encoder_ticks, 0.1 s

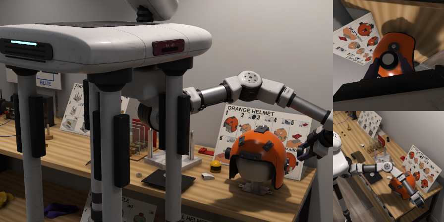R joints 27 104 122 64 88 111 -14, 691 -371 209, 32 68 -66, -82 -15 -55, 50. Torso joints 677. Base. Camera -810 -756 752, 80 54 -26, 57 -82 2
2358,3236,3438,2778,3044,3310,1891,50,677,0,0,2048

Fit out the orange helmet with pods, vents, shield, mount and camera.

2374,3229,3441,2781,3030,3306,1921,40,677,0,0,2048
